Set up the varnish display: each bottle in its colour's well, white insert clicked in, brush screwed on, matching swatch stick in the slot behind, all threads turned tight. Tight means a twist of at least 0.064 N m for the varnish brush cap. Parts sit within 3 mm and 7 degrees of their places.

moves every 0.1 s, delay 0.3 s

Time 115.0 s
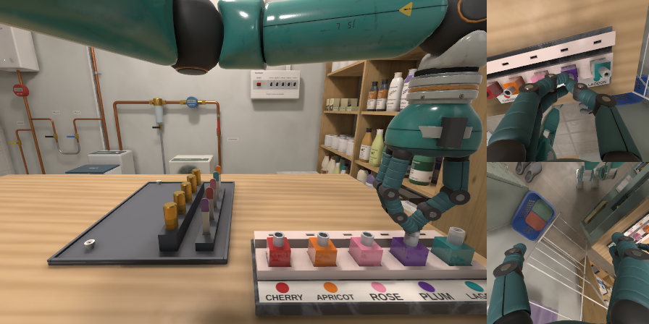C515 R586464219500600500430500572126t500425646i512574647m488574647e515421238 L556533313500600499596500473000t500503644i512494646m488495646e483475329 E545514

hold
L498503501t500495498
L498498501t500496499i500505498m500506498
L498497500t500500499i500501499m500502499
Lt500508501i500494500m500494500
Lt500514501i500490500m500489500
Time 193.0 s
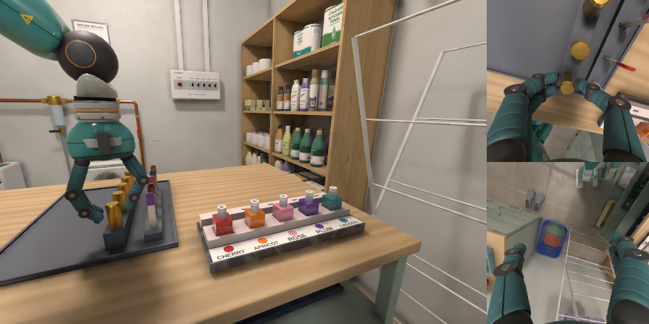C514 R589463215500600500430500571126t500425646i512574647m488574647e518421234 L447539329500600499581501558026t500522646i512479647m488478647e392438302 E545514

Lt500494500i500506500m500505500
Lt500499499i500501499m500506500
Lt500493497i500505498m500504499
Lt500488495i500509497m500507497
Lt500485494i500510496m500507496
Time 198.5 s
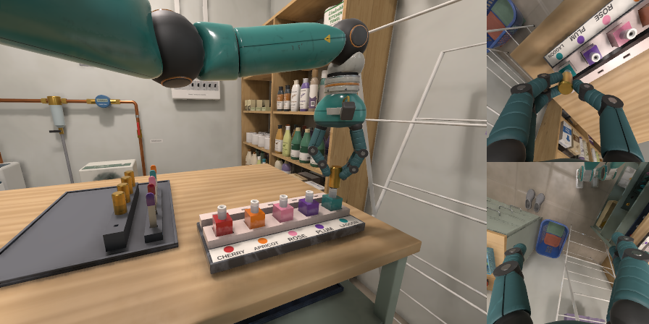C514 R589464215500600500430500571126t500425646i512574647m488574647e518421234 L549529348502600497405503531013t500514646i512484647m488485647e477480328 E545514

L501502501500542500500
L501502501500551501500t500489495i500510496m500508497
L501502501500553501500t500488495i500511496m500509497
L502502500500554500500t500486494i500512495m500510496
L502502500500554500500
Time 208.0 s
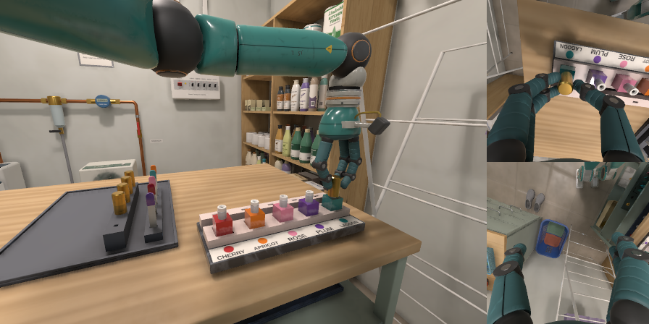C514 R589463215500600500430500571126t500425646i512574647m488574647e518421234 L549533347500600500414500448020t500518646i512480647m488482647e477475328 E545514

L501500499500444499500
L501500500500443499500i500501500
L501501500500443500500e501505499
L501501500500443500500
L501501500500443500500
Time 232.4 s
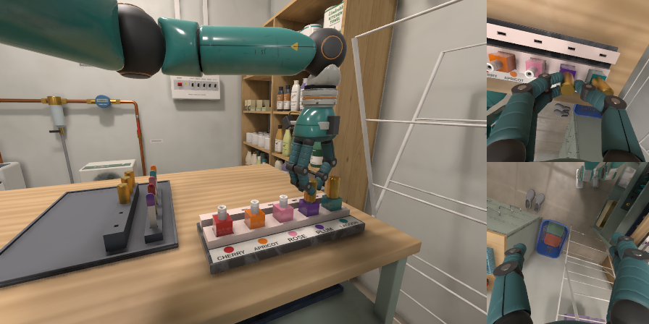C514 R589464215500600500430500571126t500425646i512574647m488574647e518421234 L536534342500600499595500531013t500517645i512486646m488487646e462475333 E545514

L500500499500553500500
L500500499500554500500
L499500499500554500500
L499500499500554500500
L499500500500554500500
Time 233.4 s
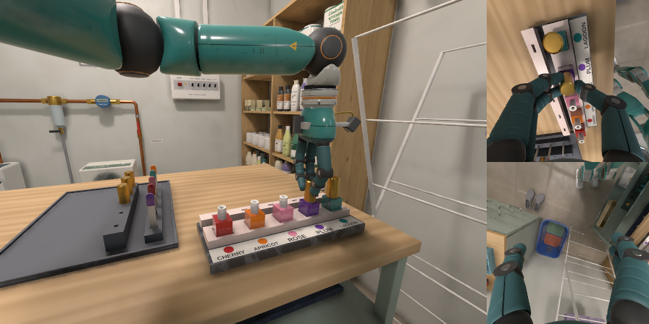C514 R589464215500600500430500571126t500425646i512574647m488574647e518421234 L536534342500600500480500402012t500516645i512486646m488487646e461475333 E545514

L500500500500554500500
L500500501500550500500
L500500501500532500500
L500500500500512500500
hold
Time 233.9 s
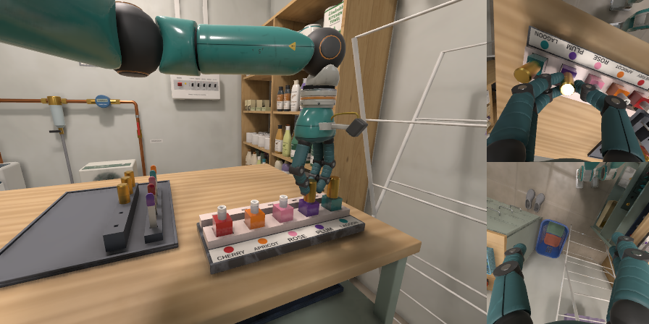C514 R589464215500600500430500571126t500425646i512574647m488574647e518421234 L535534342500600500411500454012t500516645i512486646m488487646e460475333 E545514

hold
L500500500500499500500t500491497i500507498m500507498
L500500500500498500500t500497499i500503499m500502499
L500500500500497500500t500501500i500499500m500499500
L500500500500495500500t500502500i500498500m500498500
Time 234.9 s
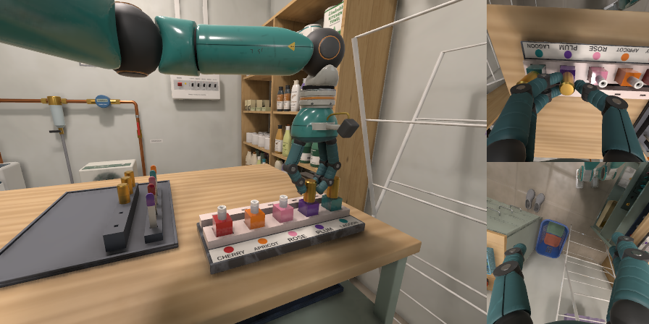C514 R589464215500600500430500571126t500425646i512574647m488574647e518421234 L535534342500600500411500455019t500520645i512483647m488484647e460475333 E545514

L501500500500447499500
L501500500500447500500
L501500500500447500500e501497500
L501500500500447499500
L501500500500447499500
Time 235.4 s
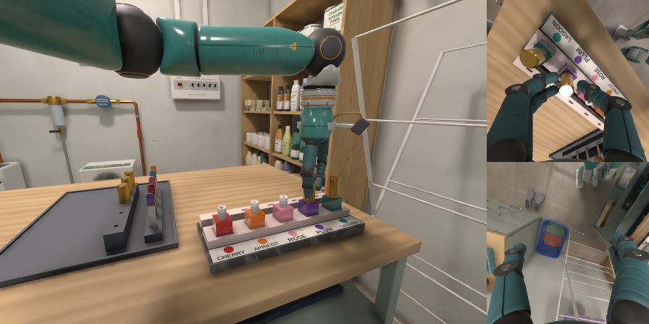C514 R589464215500600500430500571126t500425646i512574647m488574647e518421234 L536534342500600500472500404028t500523645i512478647m488478647e461475333 E545514

L501500500500447500500
L501500501500447500500
L501500501500447500500
L500500501500447499500
L500500501500447499500
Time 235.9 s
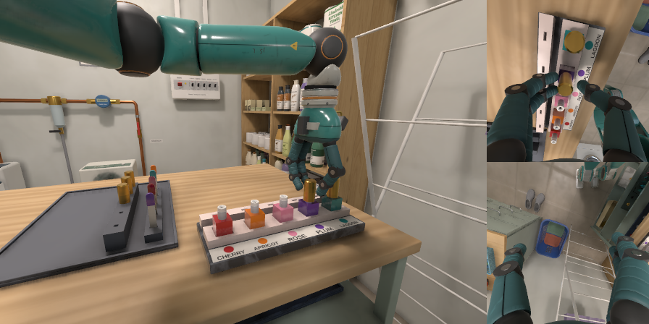C514 R589463215500600500430500571126t500425646i512574647m488574647e518421234 L536534342500600500564500423028t500523645i512478647m488478647e462475333 E545514

L500500501500447500500
L500500501499447500500
L500500501500446500500
L499500501500446500500
L499500500500447500500
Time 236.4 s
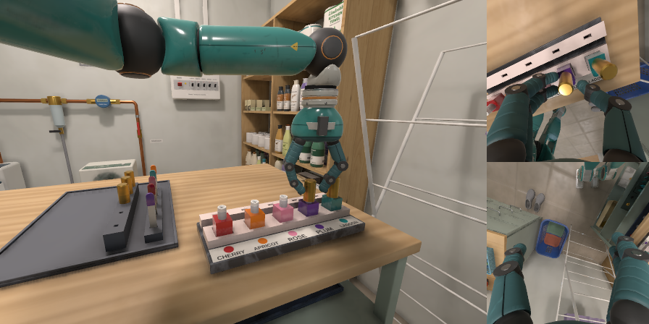C514 R589464215500600500430500571126t500425646i512574647m488574647e518421234 L536534342500600500599500510028t500523645i512478647m488478647e462475333 E545514

L499500500500447500500
L500500500500447499500t500497500i500505500m500504500e499497500
L500500500500447499500t500496500i500506500m500505500
L499500501500450500500t500496500m500505500
L499501500500466500500t500496500i500506500m500505500
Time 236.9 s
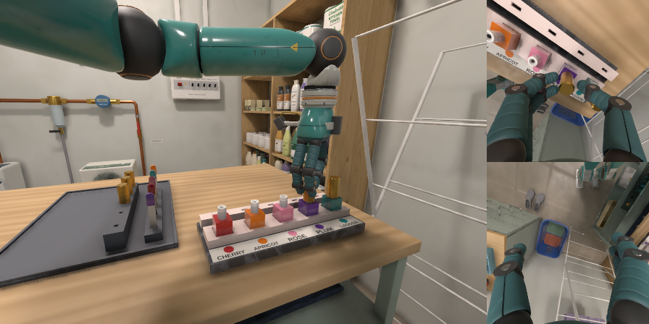C514 R589464215500600500430500571126t500425646i512574647m488574647e518421234 L536534342500600500537500593027t500522645i512479647m488478647e461475333 E545514

L500500500500484500500t500496500i500506500m500505500
Lt500496500i500506500m500505500
Lt500501500i500500499m500505500
L500500500500502500500t500499500i500503499m500501500
L500500500500506500500t500492497i500508497m500505498
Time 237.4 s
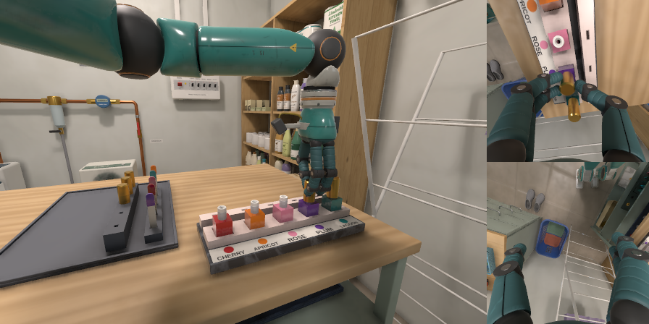C514 R589464215500600500430500571126t500425646i512574647m488574647e518421234 L536534343500600500486500599016t500518646i512485648m488485647e461475333 E545514

L500500500500524500500t500484494i500513496m500509496
L500500500500543500500
L501500500500551500500i500512495m500509496
L501500500500553500500t500485493i500514494m500511495
L501500500500554501500t500483492i500516493m500512495
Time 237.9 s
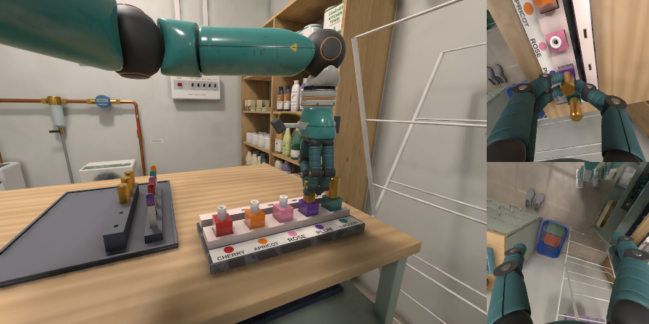C514 R589464215500600500430500571126t500425646i512574647m488574647e518421234 L536534343500600500521500598013t500517645i512486647m488487646e461475333 E545514

L501500499500554501500t500481491i500517493m500513494
L501500499500554500500m500513495
L501500499500554500500
L500500499500554500500
L500500499500553500500
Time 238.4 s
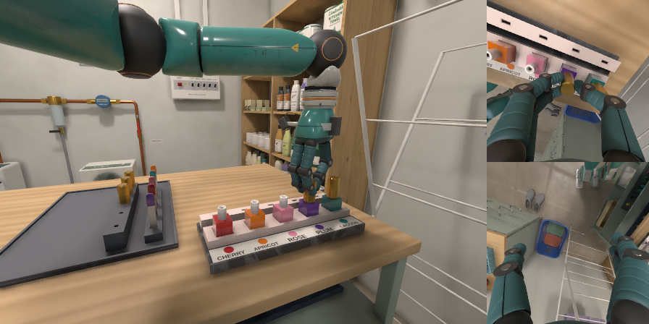C514 R589464215500600500430500571126t500425646i512574647m488574647e518421234 L536534342499600499589501546012t500516645i512486647m488488646e462475332 E545514

L500500499500553500500
L500500499500554500500
L500500499500555500500
L500500499500554500500
L499500499500553500500
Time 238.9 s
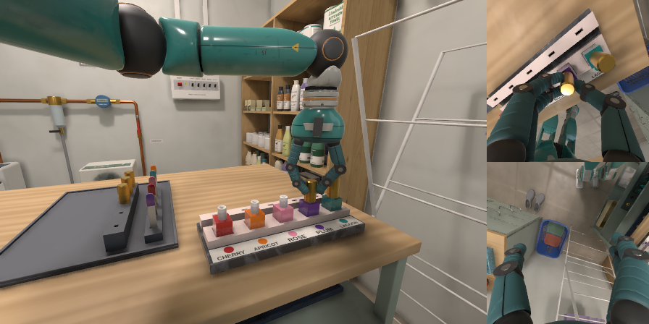C514 R589464215500600500430500571126t500425646i512574647m488574647e518421234 L536534342500600500582500442012t500516645i512486647m488488646e462475332 E545514

L499500499500554500500
L499500500500554500500
L499500500500554500500t500484493i500515494m500510496
L499500500500554500500t500487495i500513495m500508497
L499500500500551500500t500486494
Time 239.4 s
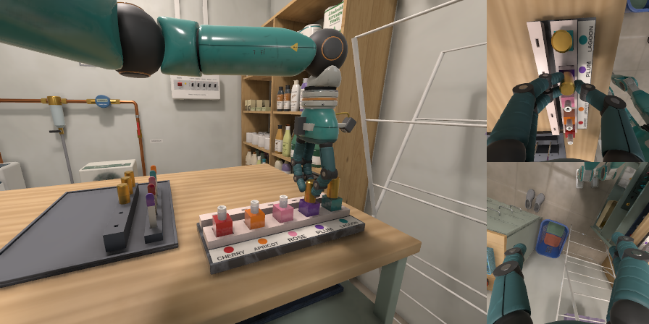C514 R589464215500600500430500571126t500425646i512574647m488574647e518421234 L536534342500600500506500400012t500516645i512486647m488488646e461475333 E545514

L499500500499532500500t500484493i500515494m500510496
L500500499499512500500t500482492i500519492
Li500520492
hold
Lt500486494i500516494m500506498
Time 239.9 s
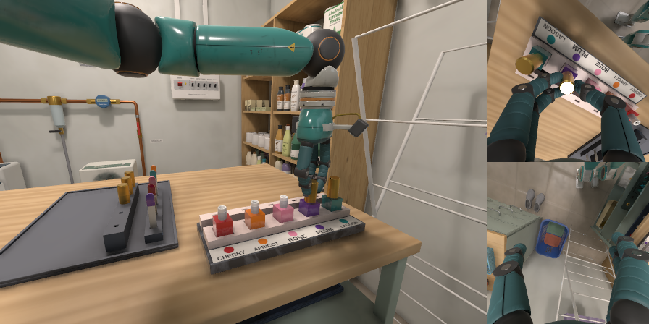C514 R589464215500600500430500571126t500425646i512574647m488574647e518421234 L535534342501600500435500424011t500516645i512485647m488491645e460475333 E545514

Lt500495498i500505498m500502499
Lt500501500i500499500m500499500
Lt500502500i500498500m500498500
Lt500503500i500497500m500496500
Lt500504500i500497500m500495500
Lt500508500i500493499m500487501
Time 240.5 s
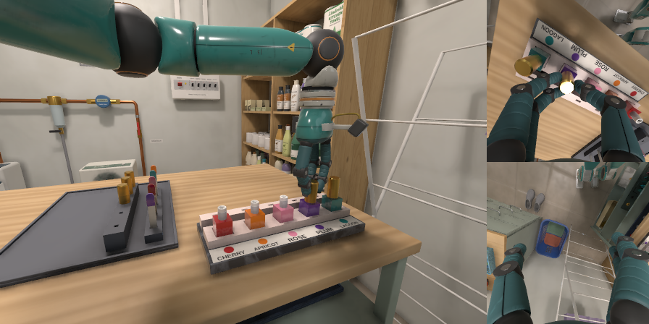C514 R589464215500600500430500571126t500425646i512574647m488574647e518421234 L535534342501600499434500425014t500517645i512482648m488490645e460475333 E545514

Lt500505500i500495499m500488501
Li500497499m500492501
hold
hold
hold
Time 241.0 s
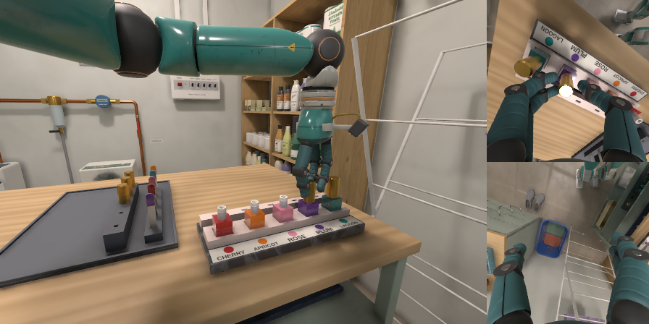C514 R589464215500600500430500571126t500425646i512574647m488574647e518421234 L535534342501600499434500425030t500524645i512477647m488478646e460475333 E545514

L500488500
L498476500500499500500t500501500m500499500
L492467501500495500500
L483466502500489500500
L469473504500479500500
L457483505500471500500
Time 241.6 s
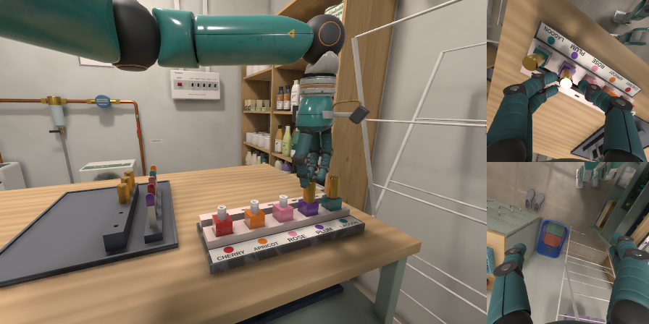C514 R589464215500600500430500571126t500425646i512574647m488574647e518421234 L533524342501600499438500422031t500525645i512477647m488477646e459471333 E545514

L450493506499467501500
L448497506499466500500
L449500505500466500500
L448500505500465500500
L448500506499465500500
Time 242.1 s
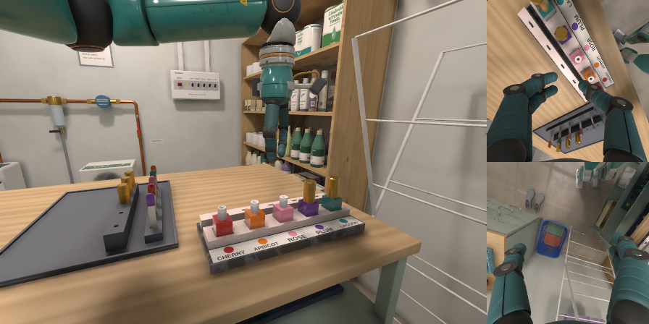C514 R589464215500600500430500571126t500425646i512574647m488574647e518421234 L512517345501600500482500402031t500525645i512477647m488477646e437465333 E545514

L448500506499466500500
L448500506499466501500
L449500506500466501500
L449499506500465500500
L447499506500465500500
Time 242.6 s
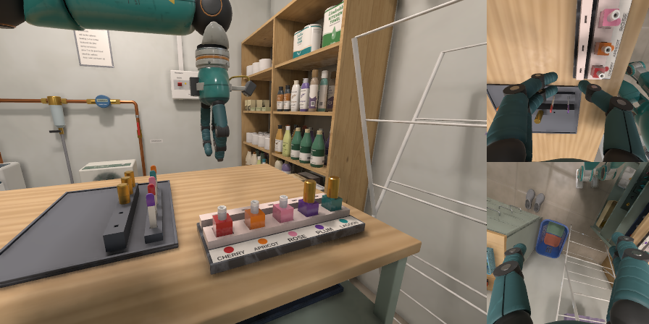C514 R589464215500600500430500571126t500425646i512574647m488574647e518421234 L484518348500600500545499411031t500525645i512477647m488477646e412458325 E545514

L447499506500466500500
L449500506500467500500
L449502506500467500500
L451505506500468500500e483486475
L461513504499474500500
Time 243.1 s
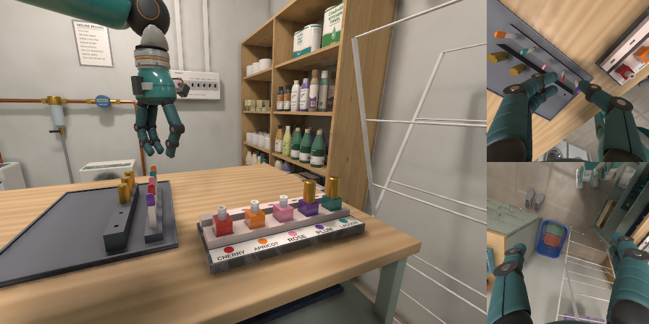C514 R589464215500600500430500571126t500425646i512574647m488574647e518421234 L456517351501600500589499455031t500525645i512477647m488477646e395447310 E545514

L473521503500482500500
L484524502500490501500
L493523501500496501500
L498520500
L500517500
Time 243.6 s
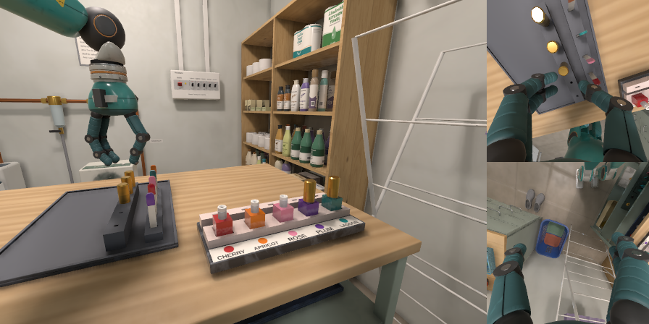C514 R589463215500600500430500571126t500425646i512574647m488574647e518420234 L438526353500600499600500496031t500525645i512477647m488477646e389442302 E545514

L500510500500500500500
hold
hold
hold
L501509500
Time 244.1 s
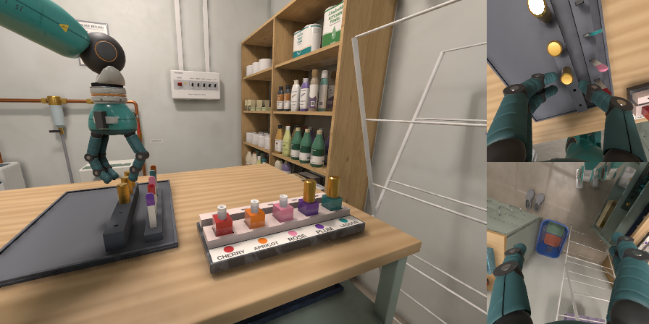C514 R589463215500600500430500571126t500425646i512574647m488574647e518420234 L438532353500600499600500497031t500525645i512477647m488477646e390443304 E545514

L501517500500500499500
L500519500
L500514500
L500508500
hold
hold
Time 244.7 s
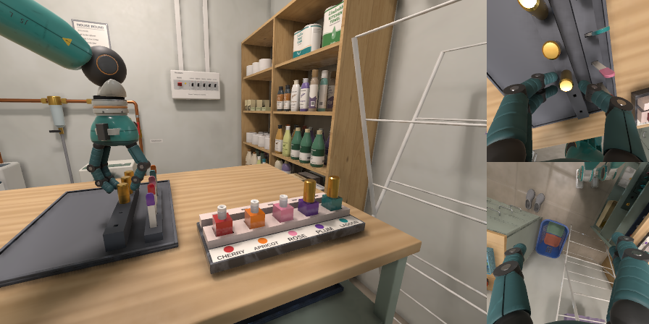C514 R589463215500600500430500571126t500425646i512574647m488574647e518421234 L438539353501600499600499497031t500525645i512477647m488477646e391445306 E545514

Lt500497500i500504500m500504500
Lt500496500i500505500m500505500
Lt500496500i500505500
Lt500496500i500505500m500505500
Lt500496500i500505500m500505500
Lt500496500i500505500m500505500
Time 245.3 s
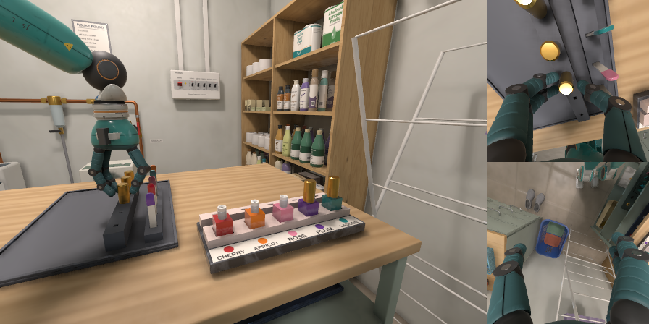C514 R589463215500600500430500571126t500425646i512574647m488574647e518421234 L438540353501600499600499497023t500521645i512481647m488481646e391445306 E545514

Lt500496500i500505500m500505500
Lt500501500i500501500m500505500
Lt500498499i500502499m500501499
Lt500493498i500505498m500504498
Lt500488496i500508497m500506497
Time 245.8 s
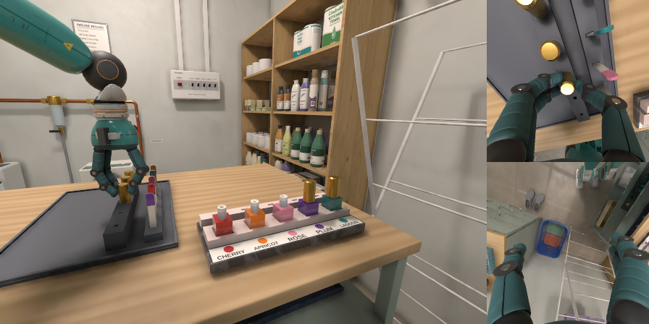C514 R589463215500600500430500571126t500425646i512574647m488574647e518421234 L438540353501600499600499497016t500519646i512485647m488486647e391445306 E545514

Lt500491497i500507498m500506498
L500499500t500491497m500507498
L500493500i500508497
L500486500
L500480500
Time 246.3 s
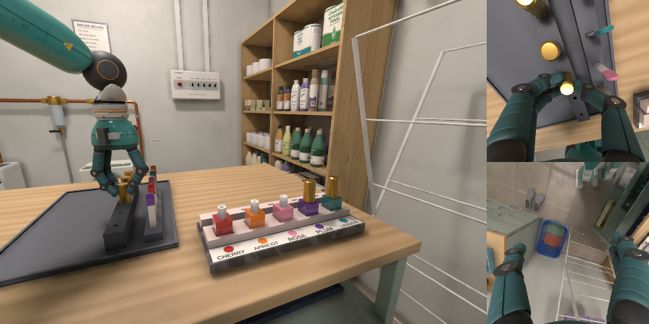C514 R589463215500600500430500571126t500425646i512574647m488574647e518420234 L438540353501600499600499497013t500517645i512486647m488486646e391445306 E545514

L500478500t500491496i500508497m500507497
L500479500t500490496
L500483500i500509497
L500489500m500508497
hold
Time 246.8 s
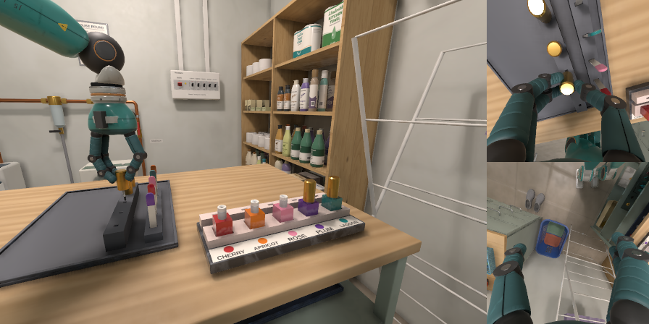C514 R589463215500600500430500571126t500425646i512574647m488574647e518420234 L438529353501600499600499497013t500516645i512486646m488487646e390443303 E545514

Lt500489496
hold
L501498500i500510497
L502489500500499500500m500509497
L505479499500496500500t500488495i500510496
L517474497500488500500
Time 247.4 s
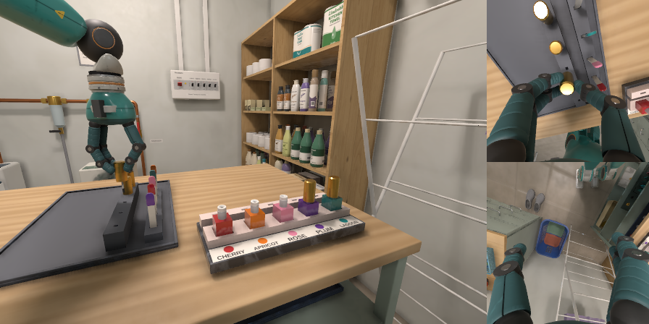C514 R589463215500600500430500571126t500425646i512574647m488574647e518421234 L438527353501600499600499497013t500516645i512486647m488487646e390442302 E545514

L531476494500479500500
L541486492500472500500
L547496492500468500500
L550500491499466500500
L551501491499466500500
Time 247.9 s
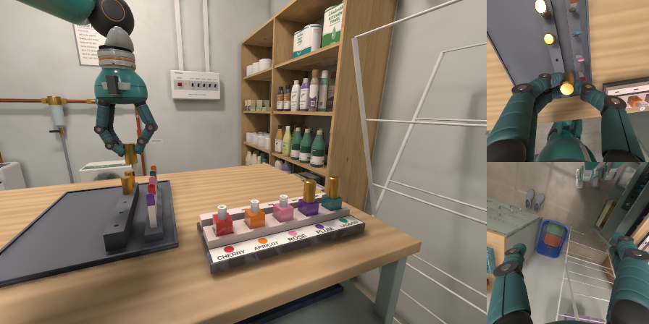C514 R589464215500600500430500571126t500425646i512574647m488574647e518421234 L452516350501600500595500531013t500516645i512486647m488487646e392443305 E545514

L550501491500466500500
L550500490500466500500e532517527
L549500490500466499500
L549500491500466499500
L549501491500465500500
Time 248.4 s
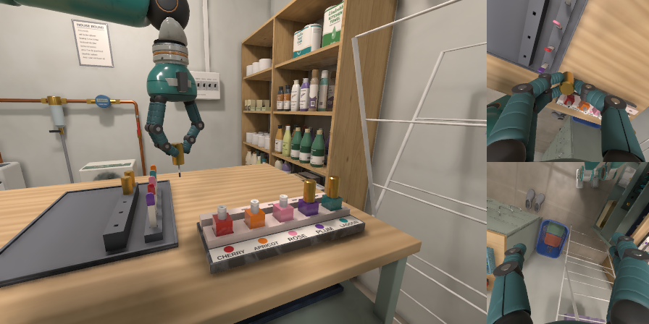C514 R589463215500600500430500571126t500425646i512574647m488574647e518421234 L476516346500600499564501577013t500516645i512486647m488487646e406454321 E545514

L550500491500465500500
L550500491500466500500
L549501491500466500500
L548501491500467500500
L544502491500469500500e543503504
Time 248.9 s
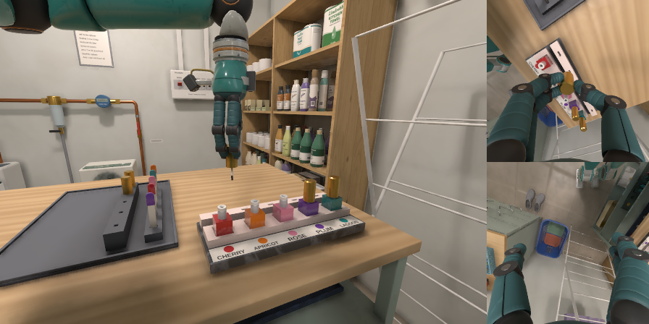C514 R589463215500600500430500571126t500425646i512574647m488574647e518420234 L505516340499600499501501600013t500516645i512486647m488487646e428462331 E545514

L531507494501478499500
L516512497501488499500
L505511499
L501504500
hold
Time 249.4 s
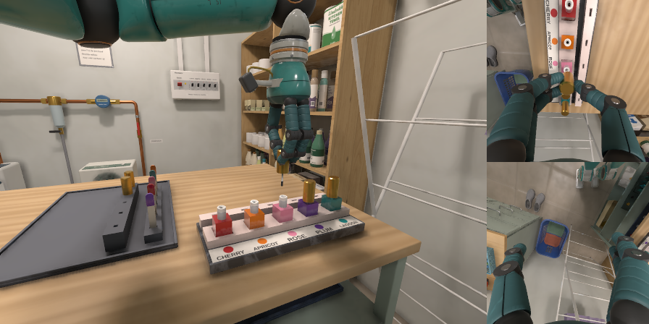C514 R589464215500600500430500571126t500425646i512574647m488574647e518421234 L521519337499600500462500593013t500516645i512486647m488487646e447465334 E545514

L500500500500500500500
hold
L499504500
L499508500500500501500
L499510500
L500509500
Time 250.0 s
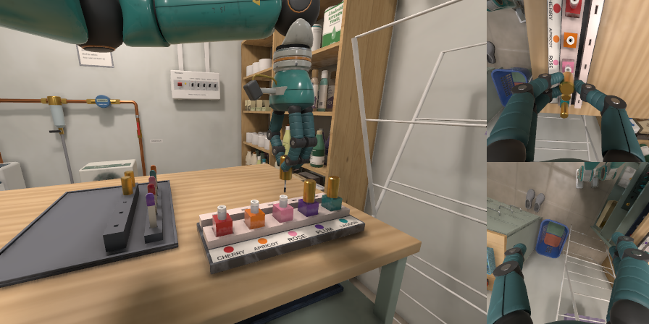C514 R589464215500600500430500571126t500425646i512574647m488574647e518421234 L522521337499600500461500592013t500516645i512486647m488487646e447466334 E545514

hold
hold
L500500500
hold
L500501500
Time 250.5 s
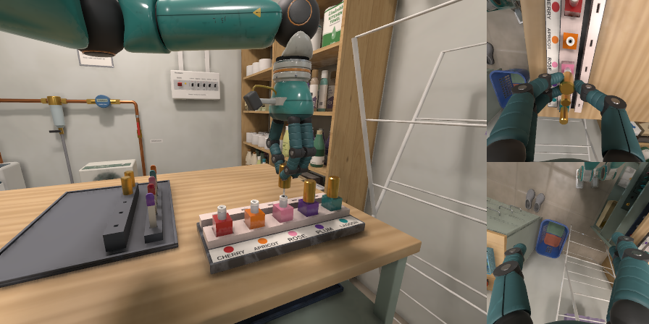C514 R589464215500600500430500571126t500425646i512574647m488574647e518421234 L522524337499600500461500592013t500516645i512486647m488487646e447467334 E545514

L500507500
L500514499
L500517499
L500515500
L499513500
L500510500500504500500
L500506500500522500500
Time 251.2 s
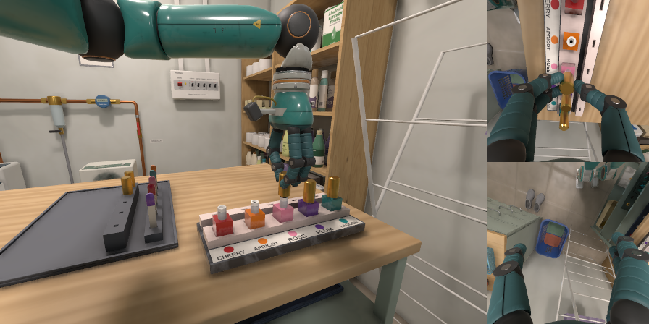C514 R589464215500600500430500571126t500425646i512574647m488574647e518421234 L522530337498600500461500592013t500516645i512486647m488487646e447470334 E545514

L500502500499543500500
L500501500499553500500
L501501500500555500500
L500501499500555500500
L500501499500555500500
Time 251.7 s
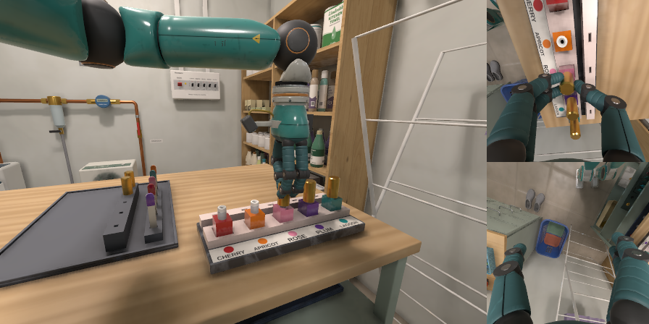C514 R589464215500600500430500571126t500425646i512574647m488574647e518421234 L522533337499600499502501600013t500516645i512486646m488487646e447471334 E545514

L500501499500556500500
L500501499500556500500
L500501499500555500500
L500501499500555500500
L500501499500555500500e500497500
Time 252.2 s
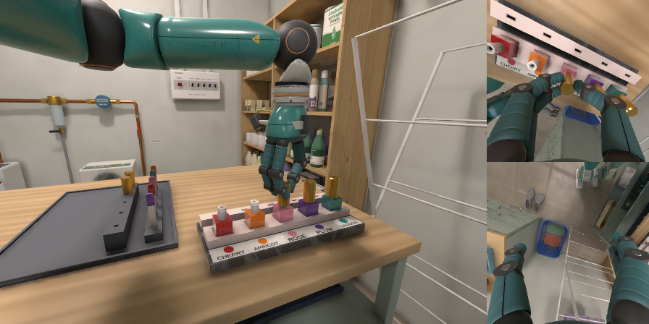C514 R589464215500600500430500571126t500425646i512574647m488574647e518421234 L522533337499600500591500542013t500516645i512486646m488487646e447472334 E545514

L500501499500555500500
L500501499499556500500
L500501499499555500500
L500501500500555500500
L500501500500555500500
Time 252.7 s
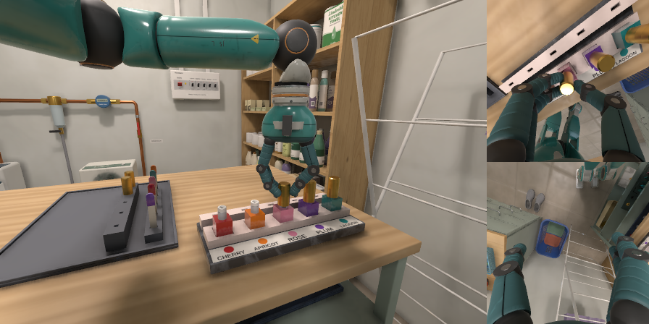C514 R589464215500600500430500571126t500425646i512574647m488574647e518421234 L522533336500600500583500445013t500516645i512486646m488487646e447472334 E545514

L500501499500555500500
L500501499499556500500
L499501500499555500500
L500501500499555500500
L500501500500555500500
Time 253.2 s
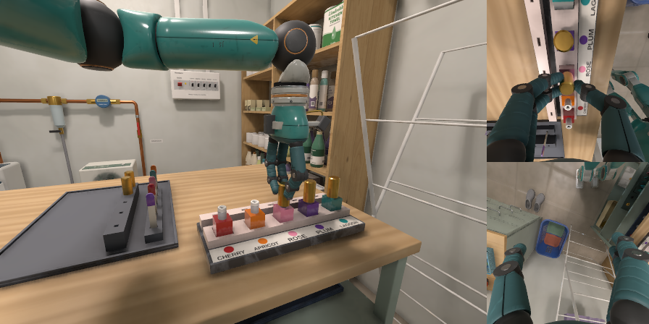C514 R589464215500600500430500571126t500425646i512574647m488574647e518421234 L522533336500600500507500400013t500516645i512486646m488487646e447472334 E545514

L500501500500555500500
L500501500500555500500
L500501500499552500500t500492497i500508497m500507497
L499501499500532501500t500497499i500503499m500502499
L499501499500510500500t500501500i500499500m500499500
